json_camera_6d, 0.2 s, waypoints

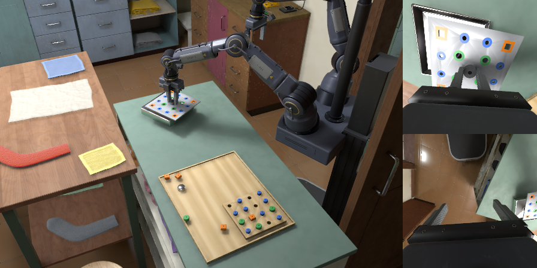R 258 -450 1877, 1 77 64, -67 47 -57, 110. L -136 -159 1850, 2 77 63, 85 32 -42, 29. Base. Camera 1157, -1 -77 -64
{"right": {"position": [0.258, -0.450, 1.877], "rotation": [0.739, 0.425, -0.524, -0.674, 0.474, -0.566], "gripper": 0.110}, "left": {"position": [-0.136, -0.159, 1.850], "rotation": [0.528, -0.543, 0.653, 0.849, 0.324, -0.417], "gripper": 0.029}, "base": [0.000, 0.000, 0.000]}

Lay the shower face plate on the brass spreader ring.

{"right": {"position": [0.258, -0.450, 1.877], "rotation": [0.739, 0.425, -0.523, -0.674, 0.473, -0.567], "gripper": 0.110}, "left": {"position": [-0.159, -0.184, 1.880], "rotation": [0.519, -0.546, 0.658, 0.855, 0.329, -0.401], "gripper": 0.000}, "base": [0.000, 0.000, 0.000]}
